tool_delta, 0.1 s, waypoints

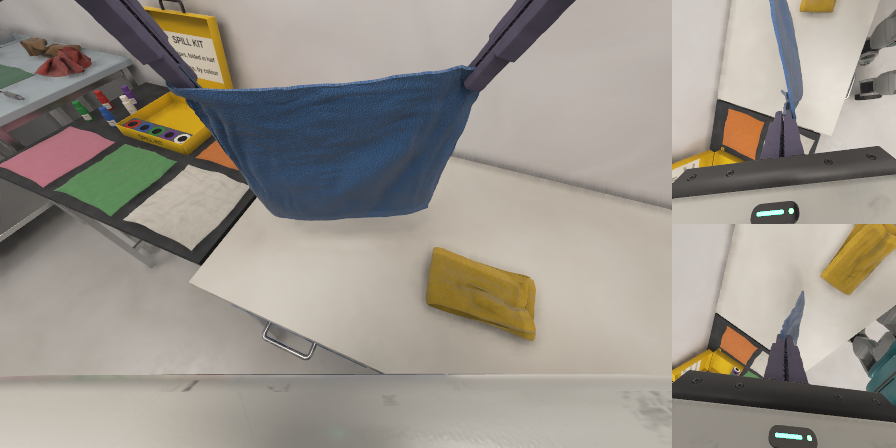R 176 137 325, -26 93 25, 2 26 -97, 3. L -190 137 319, 26 93 25, 2 26 -97, 3. Base. Head 0 54. Camera 1350, 0 81 58, 100 0 0

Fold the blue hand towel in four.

R482493506499499495497 L482508493501498496497 B500500471 E501500
